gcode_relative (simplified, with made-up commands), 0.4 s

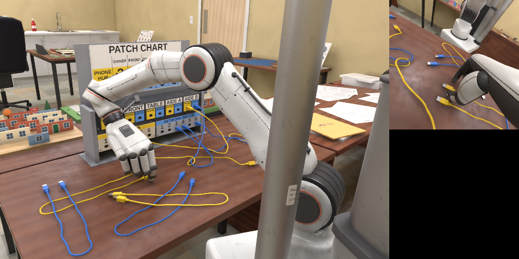R 479 296 23, 8 -18 -98, -91 -42 1, 16, tips 22 40 177, 21 94 178, 9 62 105, -14 57 93, -30 55 84. Base. Camera -389 388 508, 90 -26 -36, -27 -96 2

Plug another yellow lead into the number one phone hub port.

G91 G1 X-0.1 Y-0.1 Z-1.2
